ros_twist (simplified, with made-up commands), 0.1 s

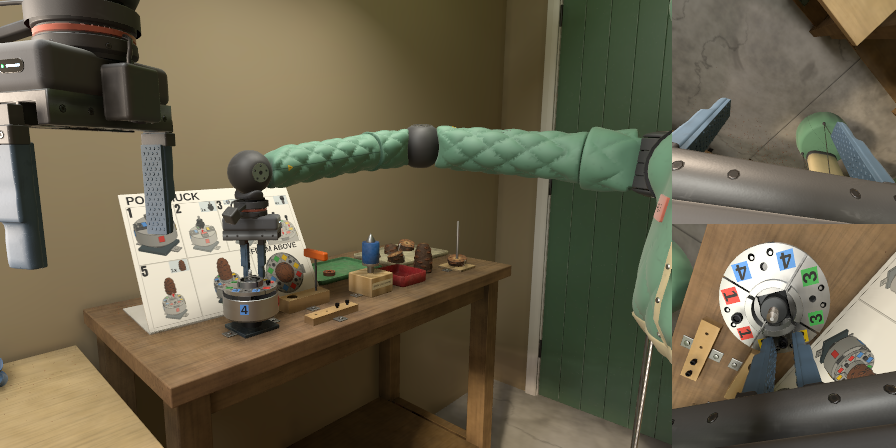R 884 5 104, -1 0 -100, 97 26 0, 19. L 705 567 294, 0 0 -100, 0 -100 0, 110. Base. Camera 447 827 350, 30 -94 -16, -95 -30 -1

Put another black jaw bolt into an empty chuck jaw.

right_twist: {linear: {x: 0.000, y: 0.000, z: 0.000}, angular: {x: 0.00, y: 0.00, z: 0.00}}
right_gripper: {position: 0.019}
left_twist: {linear: {x: 0.000, y: 0.000, z: 0.000}, angular: {x: 0.00, y: 0.00, z: 0.00}}
left_gripper: {position: 0.110}
cmd_vel: {linear: {x: 0.000, y: 0.000}, angular: {z: 0.00}}
